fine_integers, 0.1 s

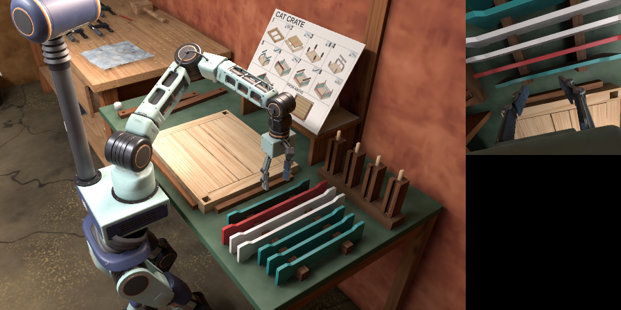R 442 -206 117, 1 0 -100, -100 0 -1, 76. Base. Camera -283 -1034 1001, 45 68 -58, 83 -55 0
44238,-20617,11667,-22189,22084,-144,7585,0,0,0

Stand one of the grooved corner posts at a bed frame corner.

44234,-20588,11673,-22189,22085,-152,7585,274,-3285,10
